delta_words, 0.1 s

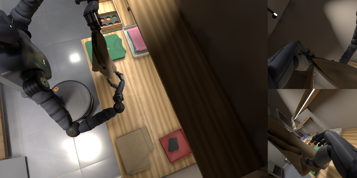R -73 991 418, -64 14 75, 75 -10 66, 54, tips 15 12 124, 22 81 125, 4 82 125, -13 82 121, -28 85 110. L -152 703 561, 34 61 -71, 29 65 70, 0, tips 9 -53 118, 21 -55 126, 2 -61 127, -12 -49 122, -28 -51 109. Base. Camera 2136, 7 95 32, 100 -7 0

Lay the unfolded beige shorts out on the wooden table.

R left 9 up 5 away 12 tipaway 1 ccw 3 tipright 1 open 1t500500500i500500500m500499500r500500500l500499500 L up 1 tipaway 0t510476485i498523489m502517491r500499500l500500500 B500500500
